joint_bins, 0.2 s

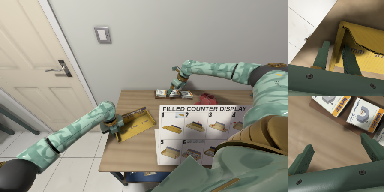R joints 102 80 -108 89 108 -71 22, 489 -528 126, 28 1 -96, 12 -99 2, 95. L joints 71 -1 -84 70 96 -104 98, 467 -59 22, 0 -1 -100, -8 -100 1, 28. Torso joints 319. Base. Head -33 42. Camera 144 -46 562, 63 -41 -67, -54 -84 0

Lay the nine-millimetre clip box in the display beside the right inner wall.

121 134 131 104 123 139 142 221 128 128 128 128 128 128 128 64 128 128 128 128 128 128
